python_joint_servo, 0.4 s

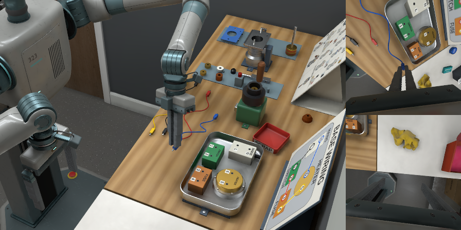R joints 111 69 -85 125 -70 105 -120, 438 -365 262, 0 0 -100, 0 -100 0, 128. L joints 106 28 -107 111 93 -57 153, 587 12 144, 16 -32 -93, 92 -29 26, 11. Torso joints 703. Base. Camera 1068 -912 1245, -34 64 -69, 89 46 0
right.servo_j([1.930, 1.196, -1.492, 2.185, -1.218, 1.827, -2.102])
right.gripper.move(0.128)
left.servo_j([1.852, 0.490, -1.860, 1.939, 1.622, -0.990, 2.675])
left.gripper.move(0.011)
torso.move(0.703)
base.move(0.000, 0.000, 0.000)

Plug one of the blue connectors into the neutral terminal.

right.servo_j([1.928, 1.196, -1.493, 2.189, -1.220, 1.823, -2.099])
left.servo_j([1.920, 0.348, -1.905, 1.742, 1.610, -1.130, 2.385])
left.gripper.move(0.000)
torso.move(0.705)
